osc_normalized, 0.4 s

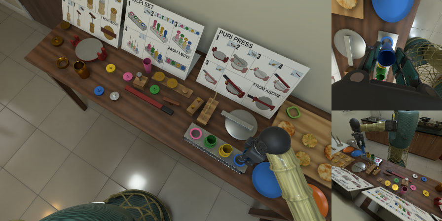R 368 -573 169, 0 0 -100, -77 63 0, 39. Base. Camera 208 -256 1043, 38 1 -93, -1 -100 -1

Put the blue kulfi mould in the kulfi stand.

[-0.003, -0.017, -0.311, 0.000, 0.000, 0.000, 0.38, 0.000, 0.000, 0.000]
